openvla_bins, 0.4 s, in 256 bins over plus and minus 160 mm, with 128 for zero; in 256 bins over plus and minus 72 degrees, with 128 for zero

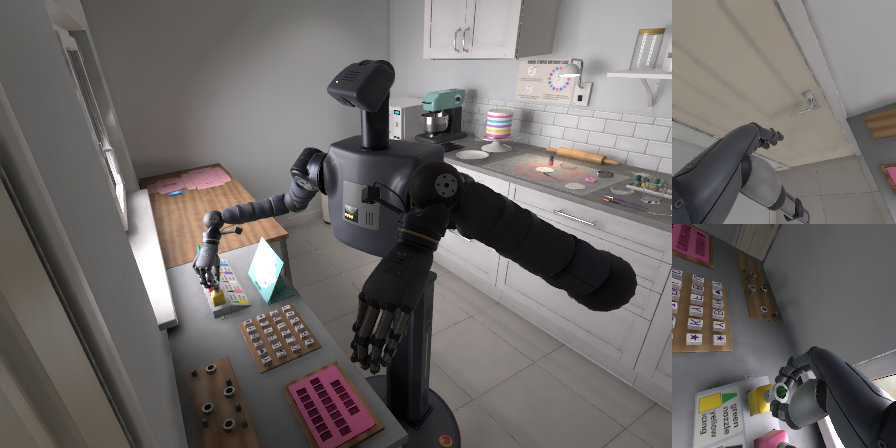R -434 208 1340, 7 90 43, -24 44 -87, 22, tips 16 27 124, 24 64 126, 6 64 125, -10 42 56, -22 42 51. L 71 158 549, 7 90 44, 67 -37 64, 96, tips 15 12 123, 21 -106 124, 4 -106 125, -13 -107 122, -28 -104 102. Base. Camera 860, -7 -90 -44

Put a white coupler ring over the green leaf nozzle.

129 137 132 128 128 128 20 128 128 128 128 128 128 128 128 128 128 128 128 128 128 128 128 128 128 128 128 128 255 128 128 128 128 128 128 128 128 128 128 128 128 128 128 128 128 128 128
